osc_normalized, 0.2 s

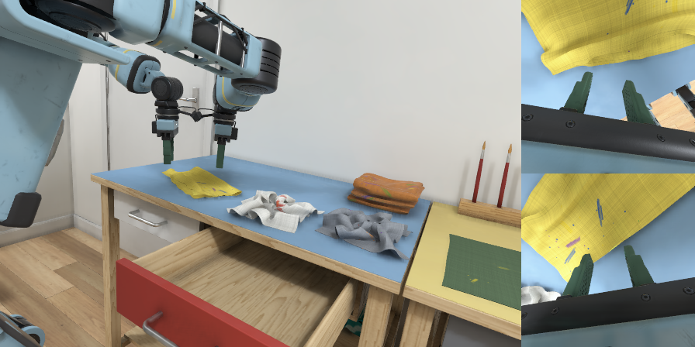R 575 -84 852, -3 2 -100, 79 61 -1, 44. L 484 43 853, 2 -3 -100, -79 -61 0, 43. Base. Camera -199 -667 1058, 85 47 -23, 50 -86 9

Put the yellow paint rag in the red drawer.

[0.046, 0.047, -0.033, 0.015, 0.005, 0.227, 0.19, -0.001, -0.086, -0.027, -0.009, -0.007, 0.221, 0.21, 0.000, 0.000, 0.000]
